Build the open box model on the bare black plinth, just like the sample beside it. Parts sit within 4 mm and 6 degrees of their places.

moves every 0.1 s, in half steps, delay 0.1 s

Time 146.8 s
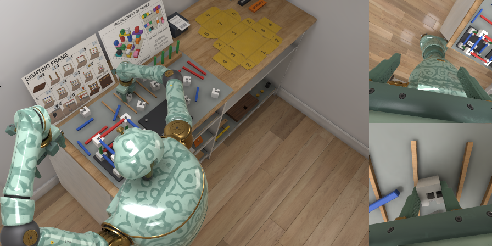C556 R462896546501600499546500589038e519812511 L420767383501600500546500589110e420742317

R521440473500508500500
R538440451500512500500
R551458434500514500500
R558476423499514498500
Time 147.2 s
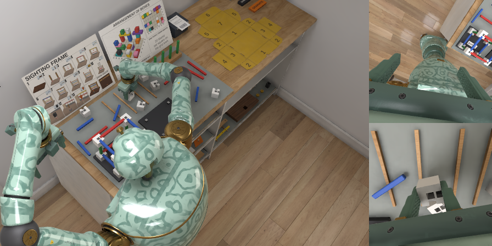C556 R468884538500600500553500585038e534806511 L420767383501600500546500589110e420742317

R561488419497514499500
R561496419497514499500
R561502419497514499500
R558506423499514498500
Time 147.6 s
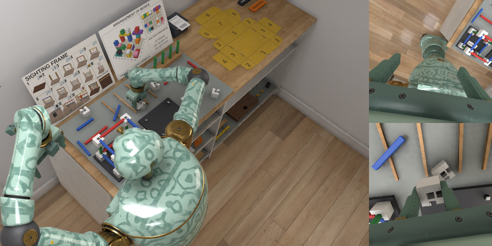C556 R481882521500600500561500579038e551805507 L420767383501600500546500589110e420742317

R542518442499512498500
R524528467497508499500
R511520484
hold
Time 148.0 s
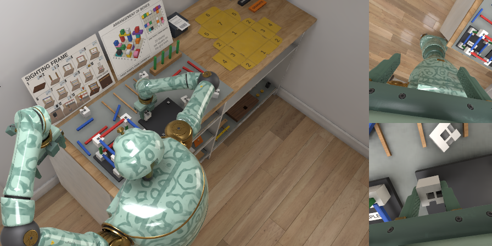C556 R489886510501600499567500574038e556805504 L421767383501600500546500589110e420742317

R502500499
hold
R500502500
R500508500
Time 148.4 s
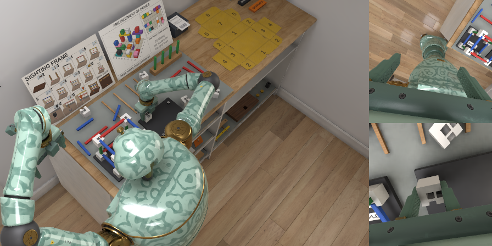C556 R489887510501600499567500574038e556805504 L421767383500600500546500589110e420742317

R500514500
R500516500
R500516500
R500514500
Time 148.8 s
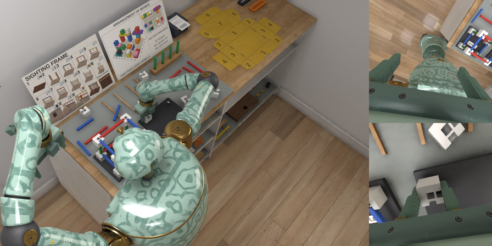C556 R489890510501600499567500574038e555806505 L421767383500600500546500589110e420742317

R500512500
R500514500
R500512500
R500506500
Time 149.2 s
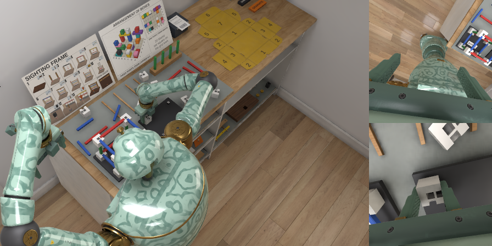C556 R489893510500600499567500574038e554806505 L421767383500600500546500589110e420742317

hold
hold
R500502500500500500516
hold
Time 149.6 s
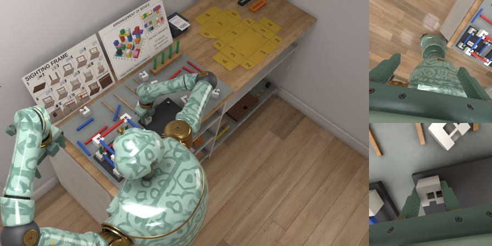C556 R489893510500600499567500574046e554806505 L421767383500600500546500589110e420742317

hold
hold
R502494499
R502474499
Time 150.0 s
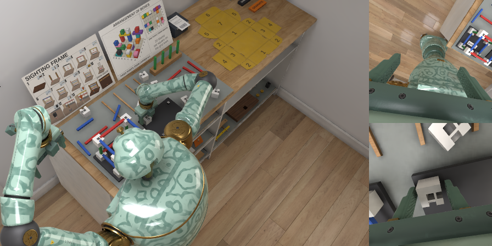C556 R489892510501600499567500574054e554806505 L420767383500600500546500589110e420742317

R496452500
R478434502504500502500
R455428504506502506503
R429446506506502506500
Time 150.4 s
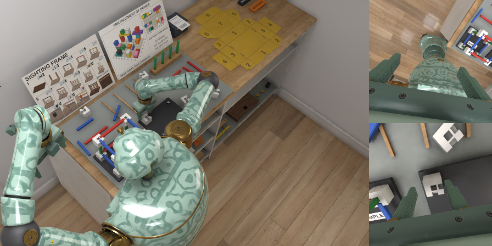C556 R484880511498600502568500573057e554805505 L421767383500600500546500589110e420742317

R406466507506502506500
R398484510506502506500
R397492508507502508500
R396498506507502508500e413500515
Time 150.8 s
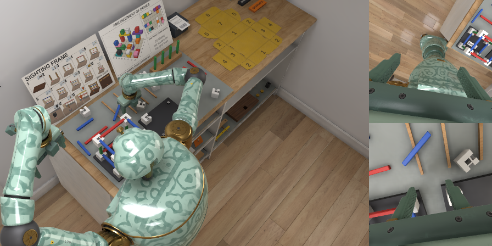C556 R462875513494600506569500573057e537806510 L420767383500600500546500589110e420742317

R399502507507500508500e412500509
R396504509510500508500e406502503
R396506506507502508500
R397506508507502508500
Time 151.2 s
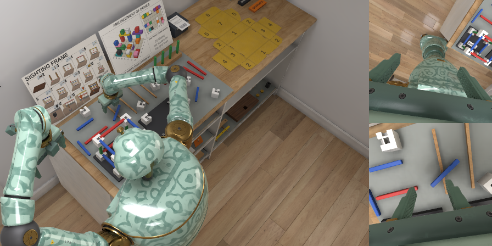C556 R440876514489599511570499572057e516806511 L420767383500600500546500589110e420742317

R398510510508502509500
R402522512508502509500
R409534513507500508500
R436542513506500506500
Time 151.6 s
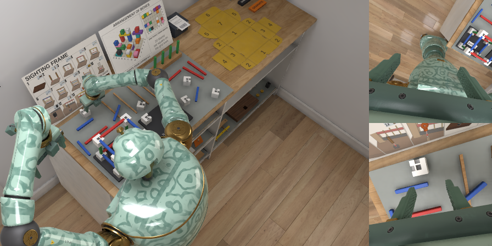C556 R418881516484597516570500571057e497810506 L420767383500600500546500589110e420742317

R465542512506502506500
R488526507
R499508503
R501500502
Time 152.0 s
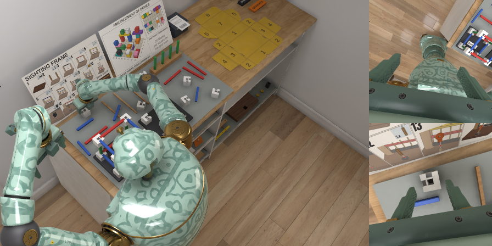C556 R413887518482597518571500570057e492814504 L421767383500600500546500589110e420742317

hold
R501504502
R498518504
R494530506
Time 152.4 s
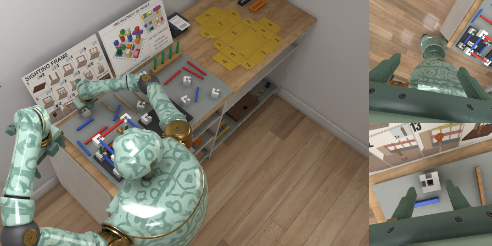C556 R413889518482597518571500570057e492815504 L420767383500600500546500589110e420742317

R494536506
R494536506
R496526505
R498512504
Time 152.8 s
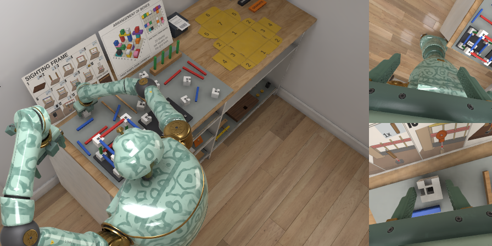C556 R411896520482597518571500571057e489819501 L420767383500600500546500589110e420742317

hold
R502500499
R502500499500500500460
R500500500500500500460
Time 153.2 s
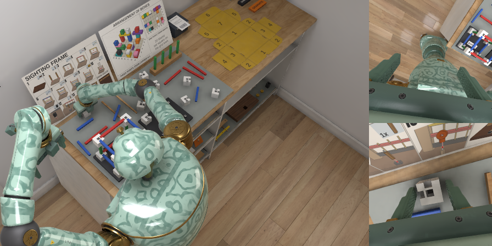C556 R411897520482597518571500570037e489819501 L420767383500600500546500589110e420742317

R499500498500500500460
R501498497500500500490
R502494499500500500490
R505474497500500500490
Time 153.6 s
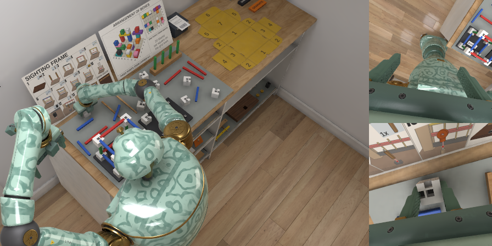C556 R411896520482597518571500571038e489819501 L420767383500600500546500589110e420742317

R513448490
R527424486500498500500e538454524
R544414483e552448527
R566426486e569456529
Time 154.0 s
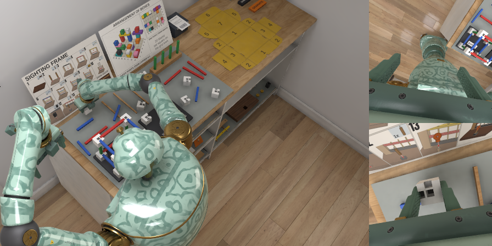C556 R417881517481596519570500571038e497811506 L420767383501600500546500589110e420742317

R588446491
R602464495
R607478499499498498500
R608490500
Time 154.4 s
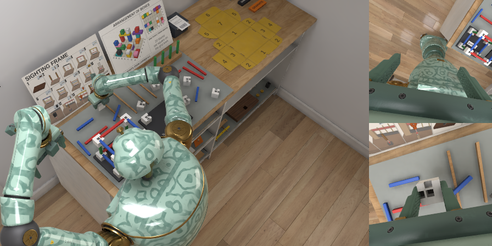C556 R438873516481597518570500572038e519806511 L420767383501600500546500589110e420742317

R608496500
R609502502
R610506504499498498500
R610510504
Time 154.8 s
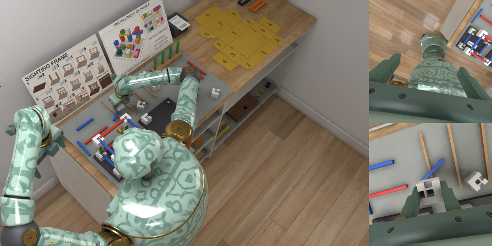C556 R461873516481597518569500572038e542805509 L420767383501600500546500589110e420742317

R609512502
R607512503
R607512503
R608510505500498500500e595496440
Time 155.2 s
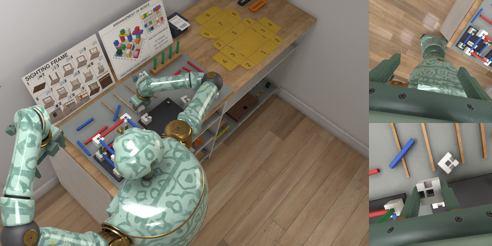C556 R488876517481597518569500573038e565803500 L420767383501600500546500589110e420742317

R609510502e590498432
R607512503e579496429
R605512504e571490427
R604512503499498498500e562492425
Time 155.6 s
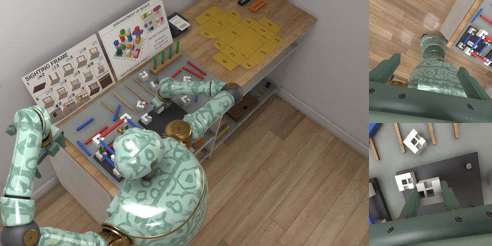C556 R509878518481597517568501573038e583802484 L421767383501600500546500589110e420742317

R607510503e556494422
R608512505e550498421
R601516505e539500430
R574526502
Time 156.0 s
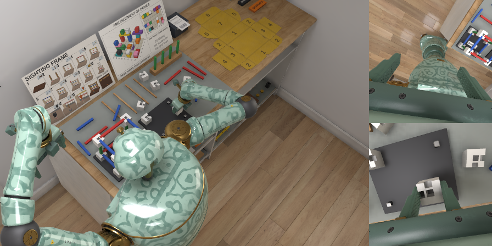C556 R532881519481597517568501574038e594802467 L421767383500600500546500589110e420742317

R543534502
R517522501
R504508500
R502500499
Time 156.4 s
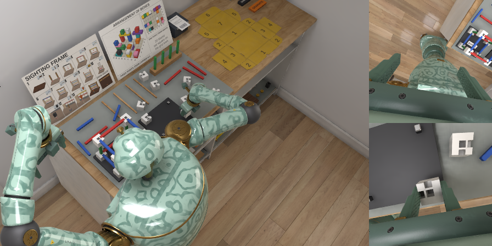C556 R537886519481597517568501574038e595803465 L420767383501600500546500589110e420742317

hold
hold
R498506501500498500500
R497512499
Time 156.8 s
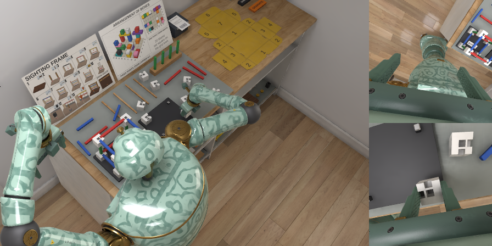C556 R538887519481597517567500574038e595803465 L421767383500600500546500589110e420742317

R499514498
R500514500e500514500
R500514500
R500514500
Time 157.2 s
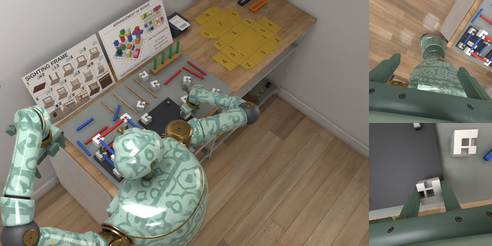C556 R537890519481597517567501574038e595805465 L421767383500600500546500589110e420742317

R500514500
R500512500
R500506500
R500502500502500499500
